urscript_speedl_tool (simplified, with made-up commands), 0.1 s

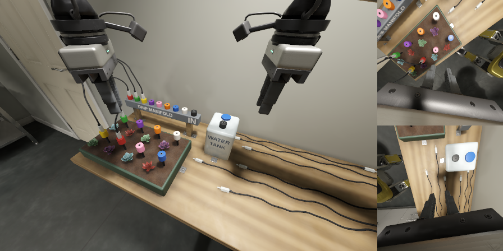R 172 155 257, -1 100 0, 26 0 97, 24. L -168 155 259, 1 100 0, 25 0 -97, 24. Base. Head 0 40. Camera 438, 0 64 77, 100 0 0

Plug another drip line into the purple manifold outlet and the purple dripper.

right: speedl(in_tool([0.000, 0.000, 0.000, 0.00, 0.00, 0.00]), a=5)
right: rq_move(199)
left: speedl(in_tool([0.000, 0.000, 0.000, 0.00, 0.00, 0.00]), a=5)
left: rq_move(199)
set_base([0.000, 0.000, -0.60])
set_head([0.00, 0.00])
